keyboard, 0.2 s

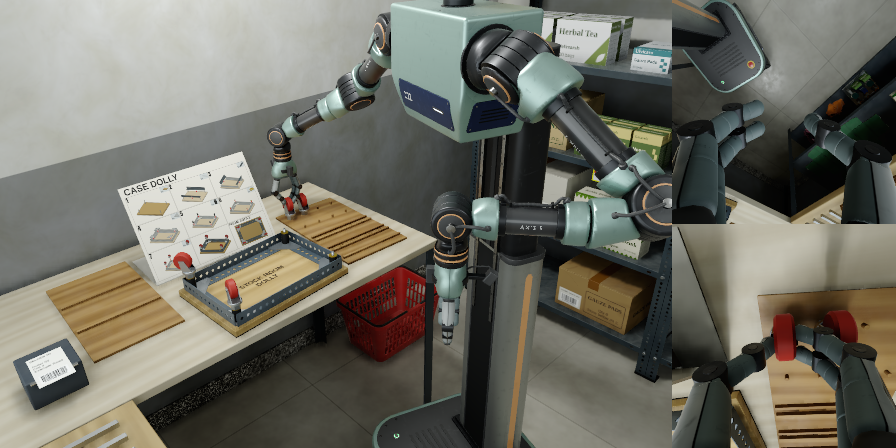R -216 815 1782, 0 100 0, 80 0 60, 14, tips 0 -15 144, 12 16 146, -12 17 146. L 173 678 864, 0 100 0, -20 0 -98, 39, tips 0 29 145, 12 -27 146, -12 -27 146. Base. Camera 895, -3 46 89, 100 6 0

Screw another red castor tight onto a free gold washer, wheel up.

R> r7 x14
